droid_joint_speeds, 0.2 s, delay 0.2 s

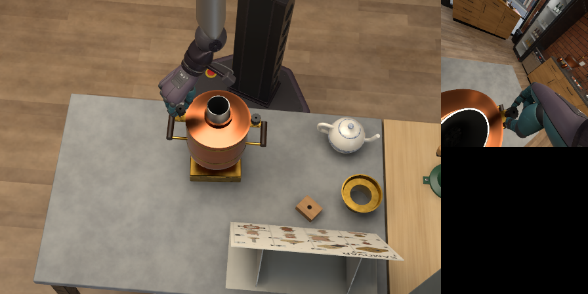R joints 3 49 10 116 50 -29 -29, 526 6 1078, 0 0 -100, 92 -40 0, 11, tips 16 28 124, 15 63 125, 7 45 63, -10 43 56, -22 42 51. Torso joints 975. Base. Camera 1236 417 2571, -40 -16 -90, -44 90 3

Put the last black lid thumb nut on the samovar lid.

[0.02, 0.08, 0.01, -0.04, -0.06, -0.03, 0.04, 1.00, 0.000, 0.000, 0.000, 0.000, 0.000, 0.000, 0.000, 0.000, 0.000, 0.000, 0.000, 0.000, 0.000, 0.000, 0.000, 0.000, 0.000, 0.000, 0.00]
